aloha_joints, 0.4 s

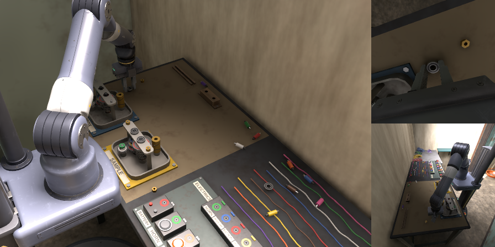R joints -49 64 63 0 53 139, 430 428 19, 0 0 -100, 100 0 0, 27. Torso joints 585. Base. Camera -48 -752 939, 40 63 -67, 85 -53 1
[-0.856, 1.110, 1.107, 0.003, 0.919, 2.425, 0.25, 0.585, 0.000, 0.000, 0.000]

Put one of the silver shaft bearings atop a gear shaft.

[-0.857, 1.108, 1.110, 0.003, 0.917, 2.426, 0.01, 0.585, 0.000, 0.000, 0.000]
